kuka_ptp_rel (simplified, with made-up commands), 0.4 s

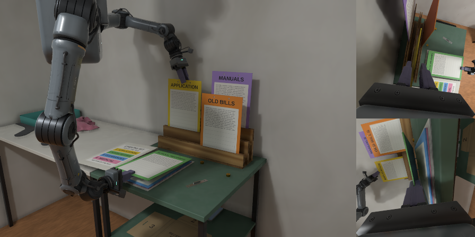R joints -15 17 -72 56 47 46 -62, 172 -21 40, 74 67 -6, -5 -4 -100, 2. L joints 111 69 -122 111 -51 8 -95, 494 313 384, 26 -34 -90, -74 -67 5, 24. Torso joints 692. Base. Camera 143 -1180 595, 20 94 -26, 98 -21 -1

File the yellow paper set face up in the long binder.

R: PTP_REL {A1 0.11, A2 -2.19, A3 1.50, A4 -3.99, A5 -0.37, A6 2.48, A7 0.72}
R: GRIP(0.0)
